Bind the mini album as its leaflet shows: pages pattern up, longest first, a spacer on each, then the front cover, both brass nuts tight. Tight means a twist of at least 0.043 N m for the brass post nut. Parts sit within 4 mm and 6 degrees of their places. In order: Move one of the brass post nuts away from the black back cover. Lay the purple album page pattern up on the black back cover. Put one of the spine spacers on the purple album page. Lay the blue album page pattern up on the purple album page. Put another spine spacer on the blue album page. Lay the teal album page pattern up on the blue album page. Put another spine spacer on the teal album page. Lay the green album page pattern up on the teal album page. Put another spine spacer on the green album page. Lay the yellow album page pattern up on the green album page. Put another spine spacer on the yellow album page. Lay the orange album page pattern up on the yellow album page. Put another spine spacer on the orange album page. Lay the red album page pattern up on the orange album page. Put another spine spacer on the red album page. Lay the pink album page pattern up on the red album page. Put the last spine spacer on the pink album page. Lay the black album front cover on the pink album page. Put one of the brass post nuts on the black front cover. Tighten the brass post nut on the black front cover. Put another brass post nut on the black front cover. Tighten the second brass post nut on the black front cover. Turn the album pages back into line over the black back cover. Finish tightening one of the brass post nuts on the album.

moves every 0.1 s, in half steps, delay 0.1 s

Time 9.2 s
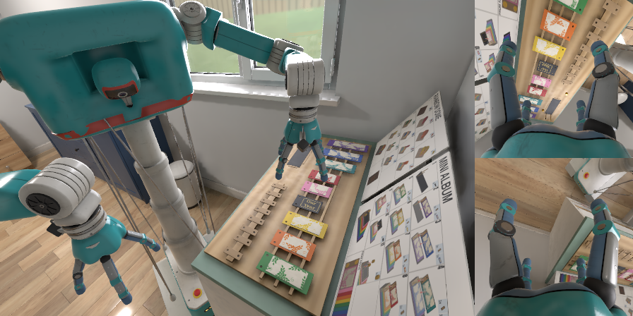C533 R426597313499600500583501555126t500427623i572500623m500572623r428500623e352545320 L527583369500600499417500445126t500573623i573500623m500427623r427500623e528534440

L498496500 B502499524
B503500513
R496496499 L498496498
L498498500
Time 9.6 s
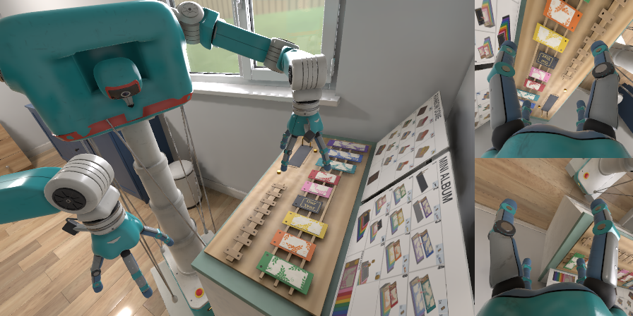C533 R432597314499600500580501560126t500427623i572500623m500572623r428500623e360545316 L529583375500600499420500440126t500573623i573500623m500427623r427500623e526534448

hold
hold
R500498502
hold
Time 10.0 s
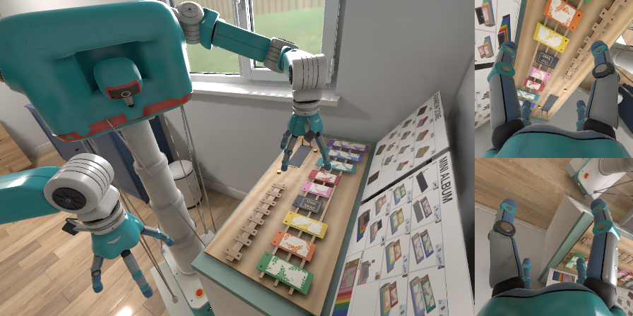C533 R432597314499600500580501560126t500427623i572500623m500572623r428500623e360545315 L530583375500600499420500440126t500573623i573500623m500427623r427500623e526534448

hold
hold
hold
B500500500
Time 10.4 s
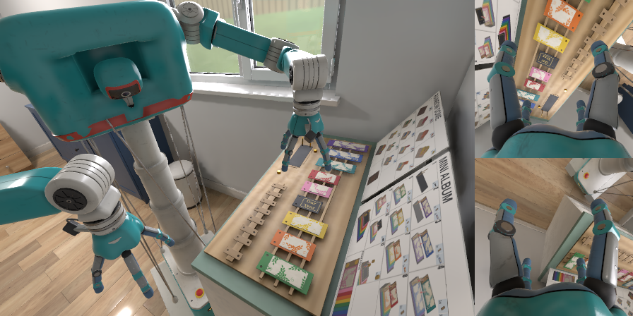C533 R432597314499600500580501560126t500427623i572500623m500572623r428500623e360545315 L530583375500600499420500440126t500573623i573500623m500427623r427500623e526534448

L498498502500500502500
L494496499497500504500
L490496498495498505500e503494505
L488494498495496509500e507488509
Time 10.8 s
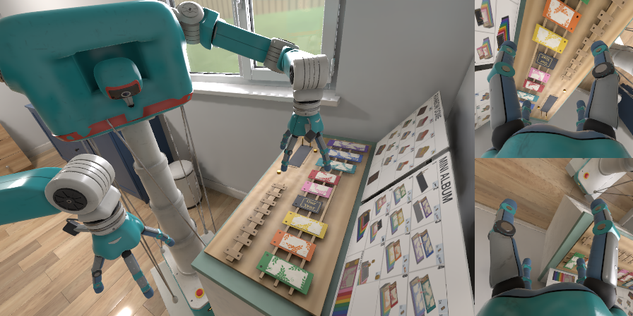C533 R433597314499600500580501560126t500427623i572500623m500572623r428500623e360545315 L529583375498600498420498440126t500573623i573500623m500427623r427500623e526534448

L486492498492496511500e507490509
L482492497492494515500e506490511
L478490497491494519500e506490511
L477486494489492521500e510482514
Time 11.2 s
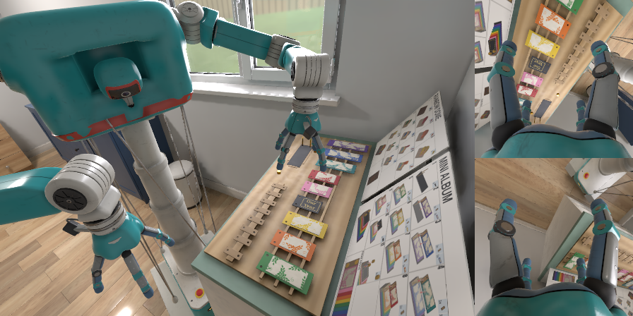C533 R433597314499600500580501560126t500427623i572500623m500572623r428500623e360545315 L525582374489599493423487437126t500573623i573500623m500427623r427500623e528532450

L473484494488490523500e509482518
L471478493488486526500e509482520
L471474493487484530500e511478522
L471468493485480532500e511478522
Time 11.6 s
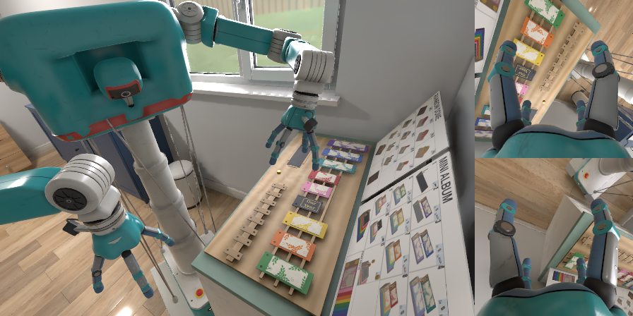C533 R433597314499600500580501560126t500427623i572500623m500572623r428500623e360545315 L519579372472595483433468433126t500573623i573500623m500427623r427500623e530528454

L471462491485476534500e510476526
L473458490486474538500e510472526
L479452489488470541500e510470526
L486446488487464543500e510468530
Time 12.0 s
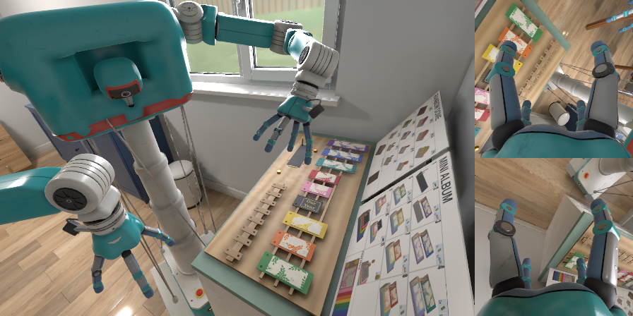C533 R433597314499600500580501560126t500427623i572500623m500572623r428500623e360545315 L513571370453582467457446427126t500573623i573500623m500427623r427500623e532522459

L494440485489460543500e507470531
L504436484491456545500e505470531
L515434484491452547500e505466535
L528432486492448549500e502468537
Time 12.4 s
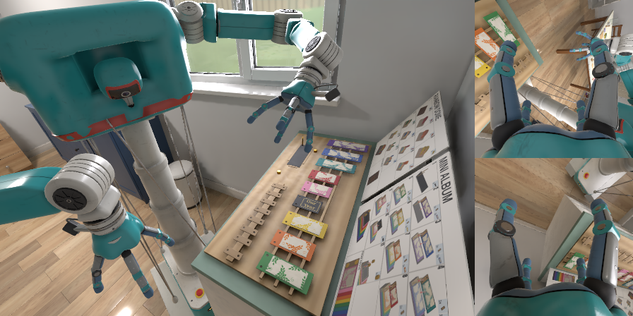C533 R433597314499600500580501560126t500427623i572500623m500572623r428500623e360545315 L512558366443561445501434425126t500573623i573500623m500427623r427500623e534515465

L544432489494442550500e502464537
L558436491496438550500e500464538
L573444497498436552500e498464538
L588448505498432552500e496464540
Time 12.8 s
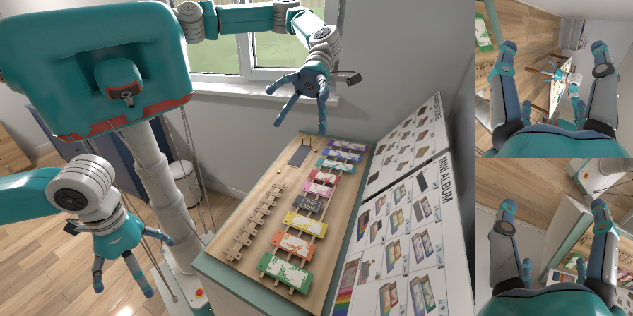C533 R433597314499600500580501560126t500427623i572500623m500572623r428500623e360545315 L523543362454539420555442440126t500573623i573500623m500427623r427500623e534508473

Re502500500 L601458517502428553500e493466543
Re502500500 L609468531504426553500e492466541
L615482544504424553500e487466545
L614492560506424552500e488468539
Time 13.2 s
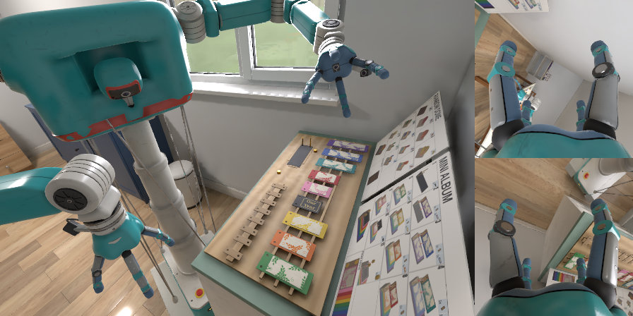C533 R433597314499600500580501560126t500427623i572500623m500572623r428500623e360545315 L547536366489529405595474481126t500573623i573500623m500427623r427500623e533499482

L612502576508422554500e486468540
L607502583503420561500e484466538
L592506587498418566500e485476532
L577506591498418568500
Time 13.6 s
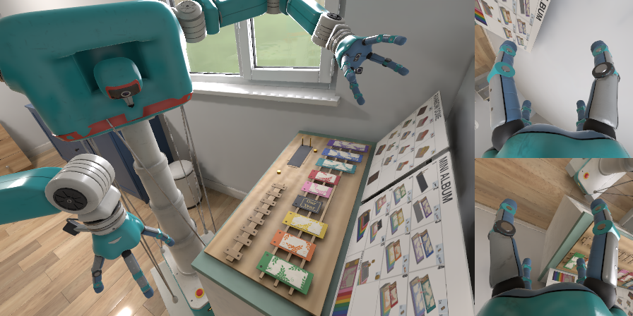C533 R432597314499600500580501560126t500427623i572500623m500572623r428500623e360545315 L571537382530537412591517538126t500573623i573500623m500427623r427500623e530492491

L558514596498422568500
L541520601496424568500
L525526603496426566500
L512524605498426562500
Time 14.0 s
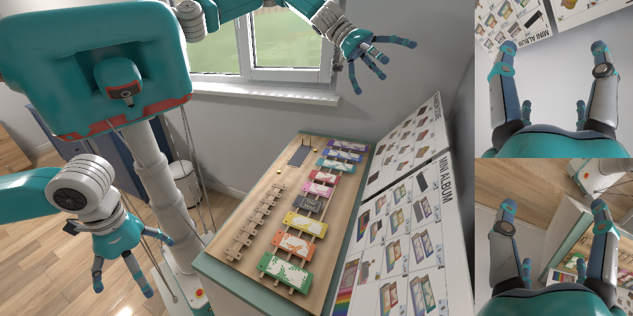C533 R433597314499600500580501560126t500427623i572500623m500572623r428500623e360545315 L584541403551557435537553576126t500573623i573500623m500427623r427500623e526487497

L503518602501428559500
L497510601504430553500
L499500599509438544500
L500492595515448537500
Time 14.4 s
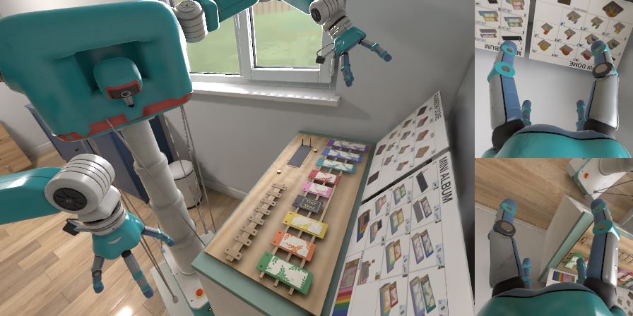C533 R432597314499600500580501560126t500427623i572500623m500572623r428500623e360545315 L585546425549579463472554580126t500573623i573500623m500427623r427500623e522482503

L493488586515454535500
L484486578513460532500
L477484569511464532500
L471482560509468532500
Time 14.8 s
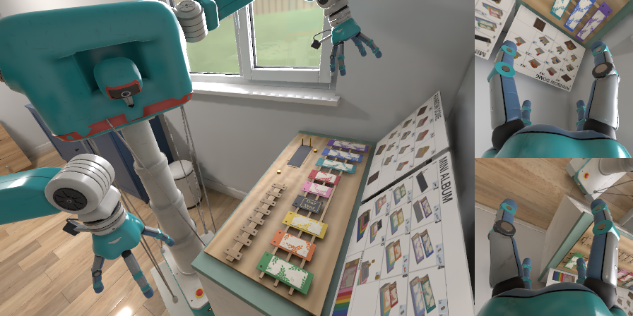C533 R433597314499600500580501560126t500427623i572500623m500572623r428500623e360545315 L583544444535593486436534569126t500573623i573500623m500427623r427500623e519479506

L470480552508472529500
L469480544506476527500
L470480538505480523500
L471482532505484521500
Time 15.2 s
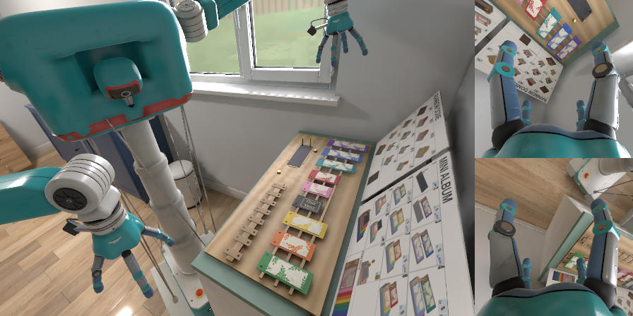C533 R432597314499600500580501560126t500427623i572500623m500572623r428500623e360545315 L576541455516599496418515555126t500573623i573500623m500427623r427500623e517478508

L474484524503486519500
L477486519502488516500
L481488515502492512500
L488490510501494508500
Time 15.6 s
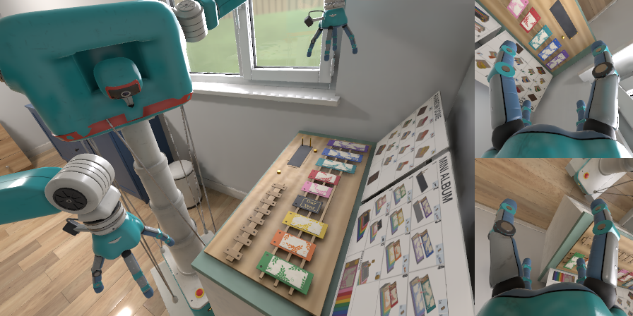C533 R433597314499600500580501560126t500427623i572500623m500572623r428500623e360545315 L570538460503600499412503547126t500573623i573500623m500427623r427500623e516477509

L493492507
hold
hold
hold
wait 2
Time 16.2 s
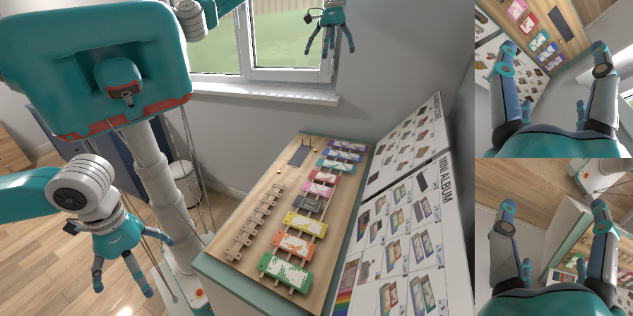C533 R433597314499600500580501560126t500427623i572500623m500572623r428500623e360545315 L569537461501600500411501545126t500573623i573500623m500427623r427500623e515476510

L498496502
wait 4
L500500502
L500502502
Re500506498 L498506502e502510498
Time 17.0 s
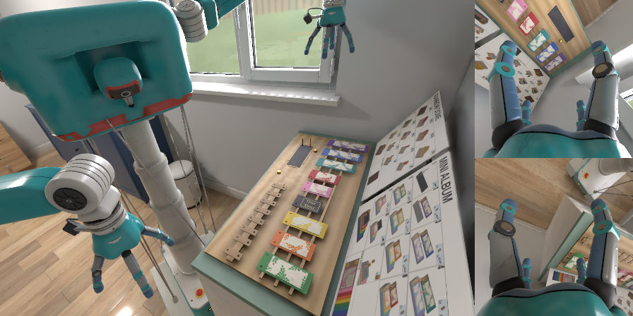C533 R432597314499600500580501560126t500427623i572500623m500572623r428500623e360545315 L569537461501600500411501545126t500573623i573500623m500427623r427500623e515476510

Re501510496 L498510502e502516498
Re501510496 L500510502e500516498
Re501510496 L500512502e502516498
R498496502e501512496 L498518502e502520498
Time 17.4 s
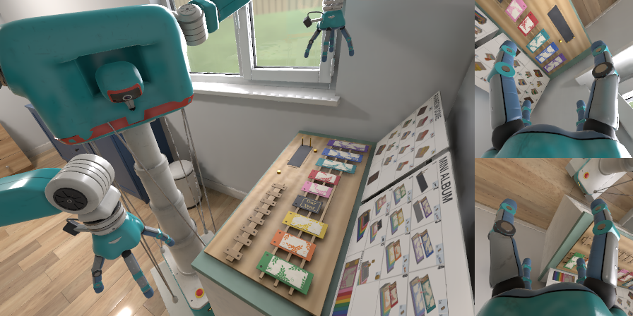C533 R433597314499600500580501560126t500427623i572500623m500572623r428500623e360546315 L569540461500600500411501545126t500573623i573500623m500427623r427500623e515479510

Re501514494 L498520500500500500500e502522498
R500496500e501516494 L500522500e501524496
Re503518494 L500524502e500528498
Re503518492 L498528502e500530498
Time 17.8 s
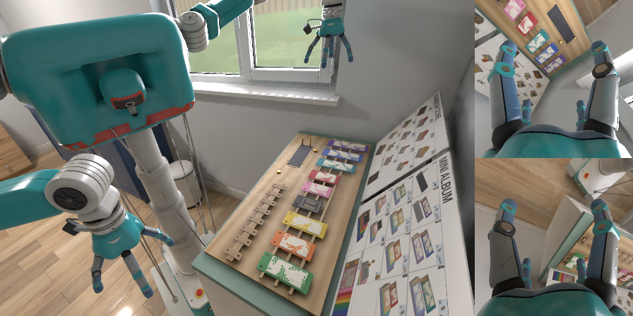C533 R432597314499600500580501560126t500427623i572500623m500572623r428500623e360549314 L569545461500600500411500545126t500573623i573500623m500427623r427500623e515483509

Re503520492 L498528500e500532498
Re503520492 L498532502e502534498
Re503522492 L500534502e502536498
R498496500e503522492 L500536502e500538498
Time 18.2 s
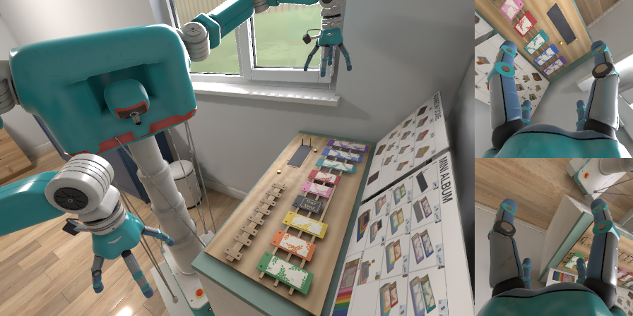C533 R433597314499600500580501560126t500427623i572500623m500572623r428500623e361553312 L569552461500600500411500545126t500573623i573500623m500427623r427500623e515490509

Re505524493 L500538502e500540498
Re505524493 L498538500500500500500e500540498
Re507524493 L498540502e500542498
Re507524493 L500542502e500544500
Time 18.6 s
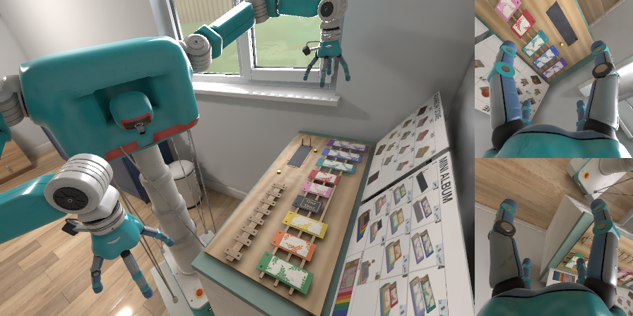C533 R432597314499600500580501560126t500427623i572500623m500572623r428500623e362558310 L569561461500600500411500545126t500573623i573500623m500427623r427500623e515498509

Re507524493 L500542502e500542498
Re507524493 L498542500e500540498
R498498500e507524493 L498544502e500542498
Re507524493 L500544500e500542498
